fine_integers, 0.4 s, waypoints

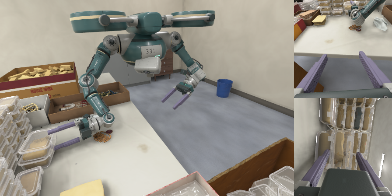R 323 -527 77, 21 -98 1, 0 1 100, 67. L 327 -3 116, 14 -87 -47, -99 -16 0, 80. Camera 916 -360 471, -84 34 -42, 39 92 -4
32286,-52654,7711,15550,1657,1656,6720,32714,-294,11585,17041,-14516,10260,8000

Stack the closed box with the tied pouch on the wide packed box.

32406,-51429,7811,15569,1671,1651,7248,32709,-287,11582,17042,-14515,10259,8000
